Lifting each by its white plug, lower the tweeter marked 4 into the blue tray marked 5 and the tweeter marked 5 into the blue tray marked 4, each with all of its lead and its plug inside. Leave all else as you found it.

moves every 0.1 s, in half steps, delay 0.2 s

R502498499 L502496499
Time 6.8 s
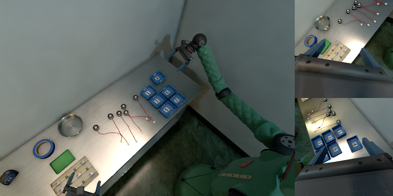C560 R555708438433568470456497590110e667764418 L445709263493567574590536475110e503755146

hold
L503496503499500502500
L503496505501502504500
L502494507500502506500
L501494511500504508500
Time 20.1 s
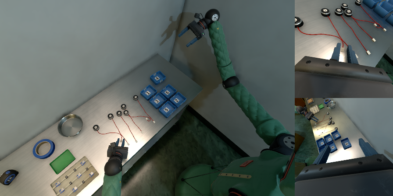C560 R568681464427559465456499590090e673740427 L476756321507557582600500492021e489706152

L502504501
L502502499
L504502499
L504502499
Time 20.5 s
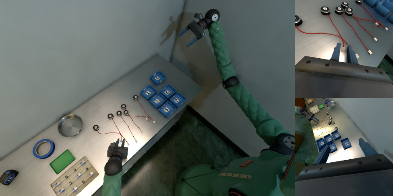C560 R568681464427559465456499590090e673740427 L475757321507557582600500492021e488706152

L502500501
L502500501
L502502499
L502496499
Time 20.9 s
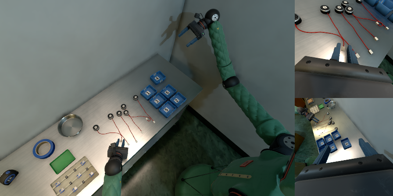C560 R569681464427559465456499590090e673740427 L476758321507557582600500492021e488706152

hold
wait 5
L504494499500500500479
hold
L502496501
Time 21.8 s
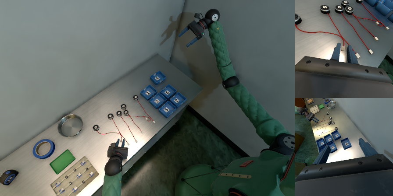C560 R568681464427559465456499590090e673740427 L475758321507557582600500492021e488706152

hold
hold
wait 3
L499484502500498500500
L493470504500496500500
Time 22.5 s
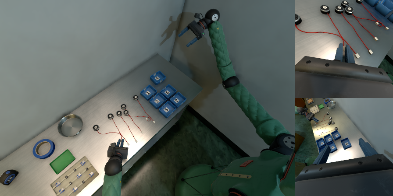C560 R569681464427559465456499590090e673740427 L475758321507557582600500492009e488706152

L482446511500490500500
L470428518500484500500
L455420524498478501500
L443420531499476502500
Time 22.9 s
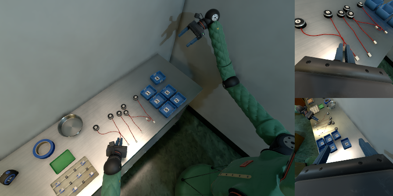C560 R568680464427559465456499590090e673740427 L472750323503557582600500497009e487704154

L432428538500476500500
L424436540500474500500e473460557
L423440542501474502500e473456563
L423440542501474502500e474458565
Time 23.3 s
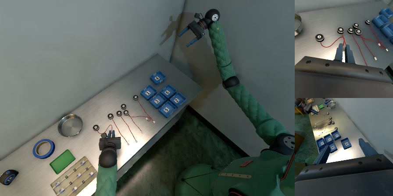C560 R569681464427559465456499590090e673740427 L461736329490558581599500512009e484700159

L426442539500476500500e476460568
L431440536500476500500
L448446528499480502500
L466452517499484502500
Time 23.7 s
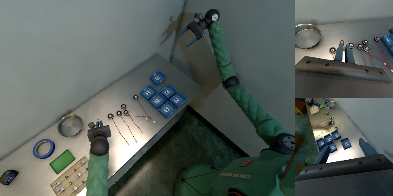C560 R568681464427559465456499590090e673740427 L443724338476558578595499530009e480691170

L481456509501488502500
L490458505502490501500
L497458503500494500500
L499456502
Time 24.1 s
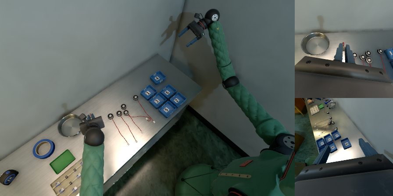C560 R568681464427559465456499590090e673740427 L434714343466558574591500542009e478687177

L502456501e497482518
L502456501e498476520
L502456501
L504458499
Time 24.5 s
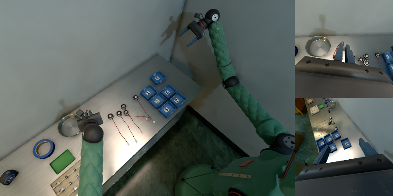C560 R569681464427559465456499590090e673740427 L433705343464558573590500545009e478684179

L508456500
L512454501
L520456504
L527462506
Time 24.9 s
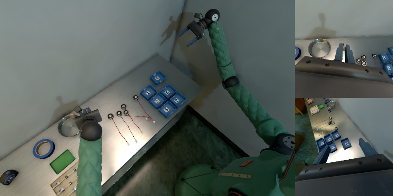C560 R568681464427559465456499590090e673740427 L433697343464558573590500544009e478681180

L537470509
L545476511
L555482512e498480520
L563488514
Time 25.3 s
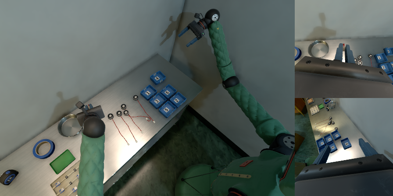C560 R569681464427559465456499590090e673740427 L440689345464558573590500544009e479678181

L574492518
L580496519
L587496522e497478532
L591496523e498472535
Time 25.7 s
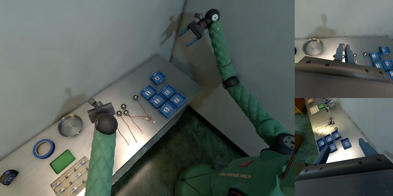C560 R569681464427559465456499590090e673740427 L452687348463558573589500545009e479675183

L596494522
L595496524
L593498523e496472549
L595498524e497468551
